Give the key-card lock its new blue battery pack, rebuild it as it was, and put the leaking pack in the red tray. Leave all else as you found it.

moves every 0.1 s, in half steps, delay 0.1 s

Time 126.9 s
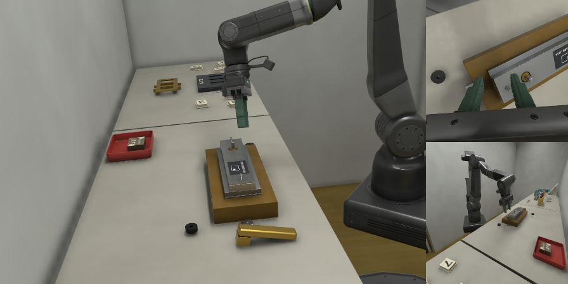C523 R514611532503594467496467406041e595517531

R514526567522414524500
R513538561523414521500
R512548552524412518500
R509558540523410514500
R506554525522420508500
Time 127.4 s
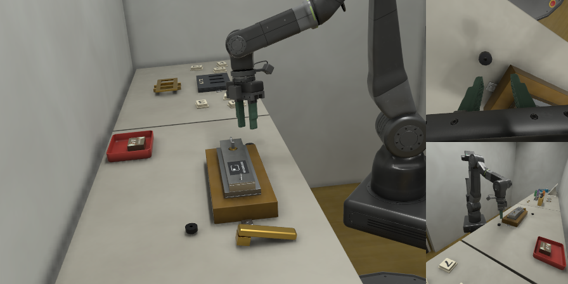C523 R518621549501599489573492432041e594517532

R502540511517440504500
R500522504511462502500
hold
R503500501
R503498501500500500500
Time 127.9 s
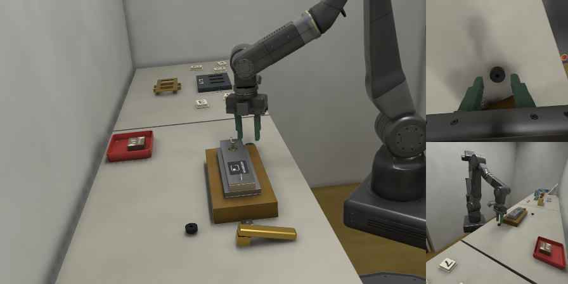C523 R518629551500600500594500466041e591518531

hold
hold
R502506499
R502512499
R503524501
R501532502
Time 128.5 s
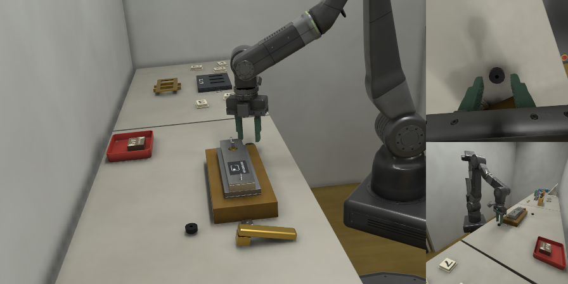C523 R518631551500600500594500466041e590518531

R500526500
R502516499
hold
hold
R500500500498500501460
